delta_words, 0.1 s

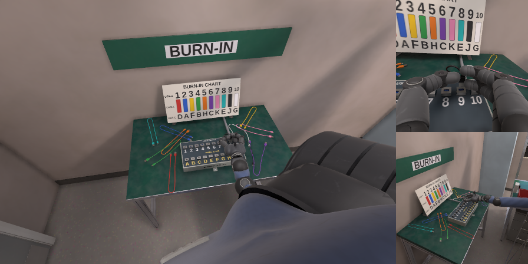R 194 848 674, -2 29 96, 100 -4 3, 3, tips 0 -15 159, 15 5 161, -15 15 161. Base. Head -35 50. Camera 952, 0 77 64, 100 0 0

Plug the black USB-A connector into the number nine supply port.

R down 1 near 2 ccw 1 tipright 1 close 3t500509495i500492495m500492497 B500500500 E501500
